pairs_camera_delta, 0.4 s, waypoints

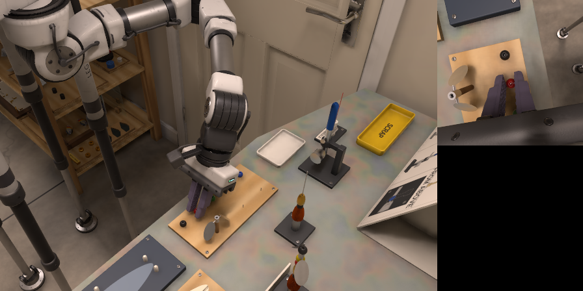R -45 128 837, -26 85 45, -74 -48 47, 14. Camera 702, -1 -70 -71

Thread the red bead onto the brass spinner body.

position x=+3 y=-17 z=-19 rotation rx=+0.0 ry=+0.1 rz=-0.1 grip=-6
